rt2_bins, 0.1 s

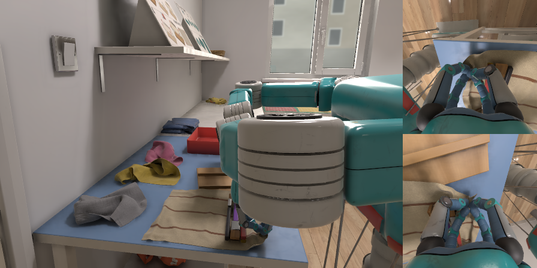R 346 -64 34, -25 1 -97, -64 74 18, 6, tips 0 -11 120, 6 0 117, 0 9 119, -8 0 119. L 349 111 33, -27 1 -96, 72 67 -19, 0, tips 0 1 116, 8 0 120, 0 -8 120, -8 0 120. Base. Camera 405 646 371, 12 -96 -24, -99 -13 0

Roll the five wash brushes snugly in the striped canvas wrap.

0 130 128 130 129 138 128 254 128 128 128 128 128 128 128 128 128 128 128 128 130 128 130 129 138 128 255 128 128 128 128 128 128 128 128 128 128 128 128 128 128 128
